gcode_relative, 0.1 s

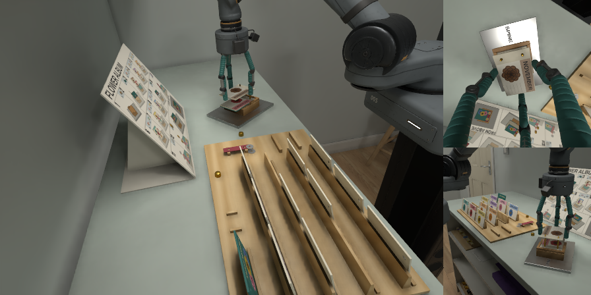R 446 -327 84, 0 1 -100, -92 40 0, 87. Camera 606 514 461, -9 -81 -58, -98 17 -9

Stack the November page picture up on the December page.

G91 G1 X0.5 Y-0.1 Z-7.5 A0.0 B0.0 C0.0 S76.3
